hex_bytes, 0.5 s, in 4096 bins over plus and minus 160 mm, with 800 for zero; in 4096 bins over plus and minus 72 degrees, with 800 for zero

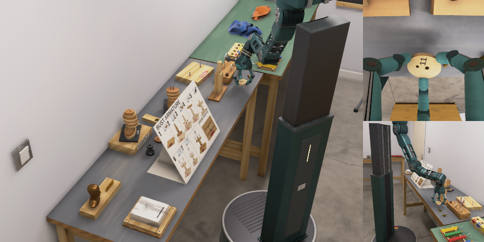R 346 1356 2268, 0 100 1, 80 0 61, 47, tips 0 -32 152, 28 16 151, -28 16 152. Base. Camera 1409, 0 58 81, 100 0 0

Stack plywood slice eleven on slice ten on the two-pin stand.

96797E7166EB97D5D8C7F800800800800800800800800800800800800
